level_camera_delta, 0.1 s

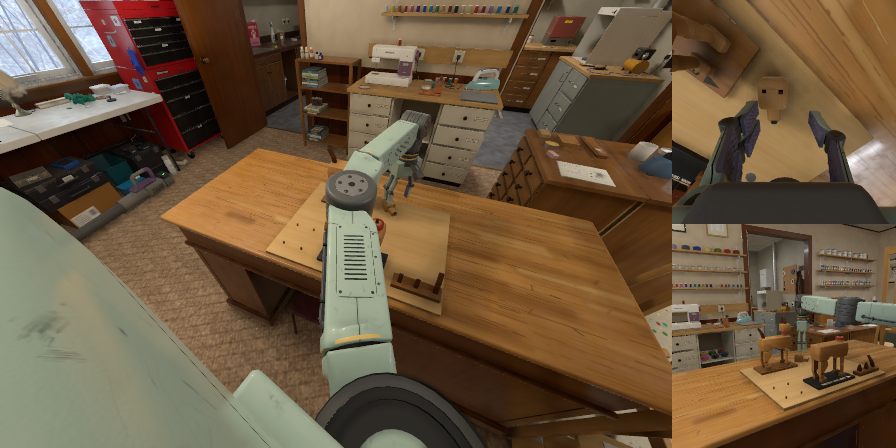R 222 493 642, 1 100 0, 94 -1 33, 64. Base. Head 34 45. Camera 581, 0 71 71, 100 0 0

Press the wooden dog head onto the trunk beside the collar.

R493507505500501500500 B500500500
